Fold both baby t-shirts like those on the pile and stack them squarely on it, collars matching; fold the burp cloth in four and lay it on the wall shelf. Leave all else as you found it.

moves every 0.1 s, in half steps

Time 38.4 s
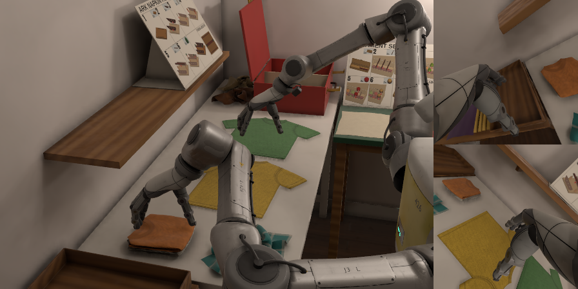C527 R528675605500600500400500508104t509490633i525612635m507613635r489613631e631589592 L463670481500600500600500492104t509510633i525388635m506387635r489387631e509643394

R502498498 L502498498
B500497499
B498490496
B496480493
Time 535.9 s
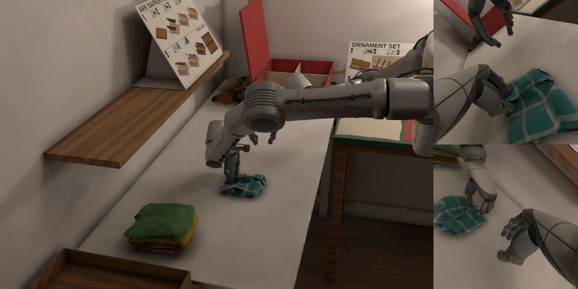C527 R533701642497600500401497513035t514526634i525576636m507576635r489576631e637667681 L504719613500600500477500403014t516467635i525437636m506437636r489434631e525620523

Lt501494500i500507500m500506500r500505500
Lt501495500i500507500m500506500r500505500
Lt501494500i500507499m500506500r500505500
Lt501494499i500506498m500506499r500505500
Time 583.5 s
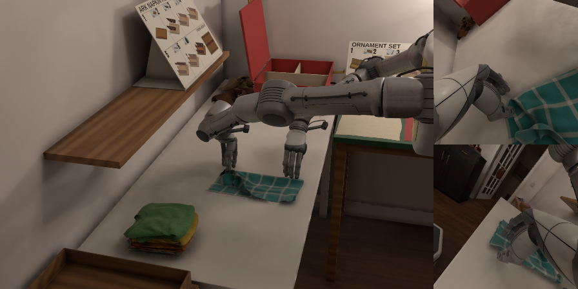C527 R558718611489595471468469410036t514524634i525577635m506577635r489577632e643657690 L502719628496598479482479404037t514476634i525423635m507423635r489423631e535628547

hold
R500496498 L503496496502498500500
R501488496504502499500 L503488494504496501500
R501476496507504497500 L503476494506494499500
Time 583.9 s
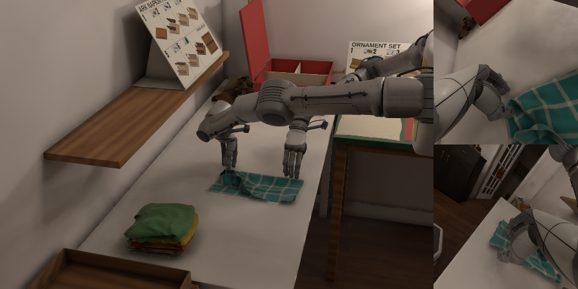C527 R558718612490595472468470410036t514524634i525577635m506577635r489577632e643656690 L503718628496598480483480403037t514476634i525423635m507423635r489423631e534626546

R501464494511508495500 L503462490510490497500
R499456494513514496500 L504454488514486498500
R497456490513518494500 L504450484516480498500
R497462490513522494500 L505454480516474498500
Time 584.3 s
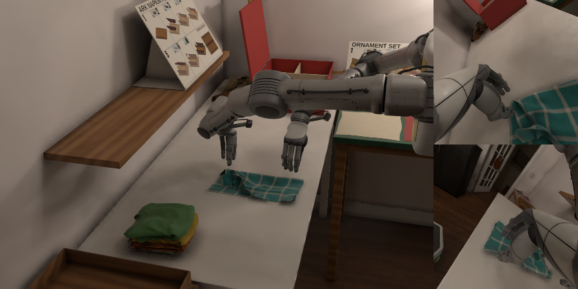C527 R558710611491598480459478411036t514524634i525577635m506577635r489577632e642652692 L503710627499599489493489401037t514476634i525423635m507423635r489423631e529617537

R494468489513524494500 L503460476514472500500
R490474488511526495500 L502466474512470500500
R488478488509526495500 L500472470510470499500
R488482488507526495500 L501478466510470499500
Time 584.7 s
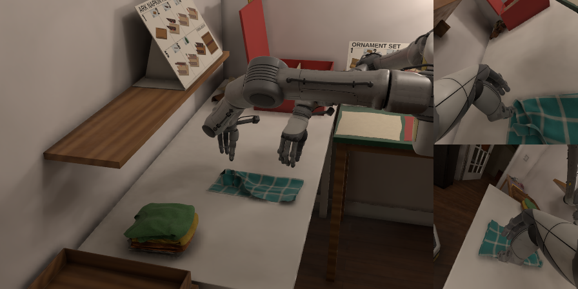C527 R556705610493599489443487419036t514524634i525577635m506577635r489577632e641654691 L503703622500600498514498401037t514476634i525423635m507423635r489423631e525605528

R486488488507526495500 L499482464508470501500
R484492486507526497500 L499486465506470501500
R488494488504522499500 L500490472504476501500
R491496491502516498500 L501494478502482500500
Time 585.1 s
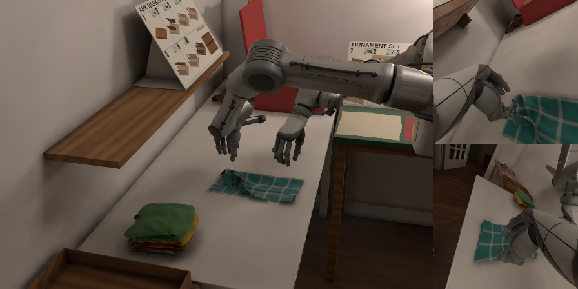C527 R553703608495600494429492430036t514524634i525577635m506577635r489577632e638660687 L503700616499600503534503406037t514476634i525423635m507423635r489423631e526594526

L500498486500490502500
hold
L502498498500500500500
hold
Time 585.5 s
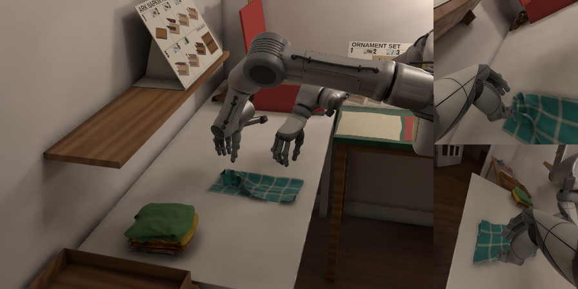C527 R552703607495600495427493433036t514524634i525577635m506577635r489577632e638661686 L503700615499600503539504408037t514476634i525423635m507423635r489423631e526592527

hold
hold
hold
L502498500
hold
